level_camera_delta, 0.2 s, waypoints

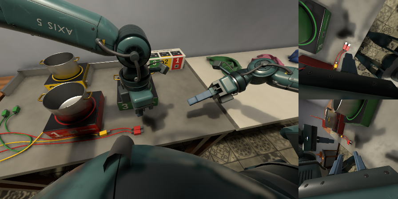R 149 301 254, -85 51 -13, 36 75 55, 34. L -32 301 210, -1 100 -1, 37 -1 -93, 0. Base. Head -11 49. Camera 444, 0 75 66, 100 0 0

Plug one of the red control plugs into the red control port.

R500500500 L509531506500500500522 B500500500 E501500
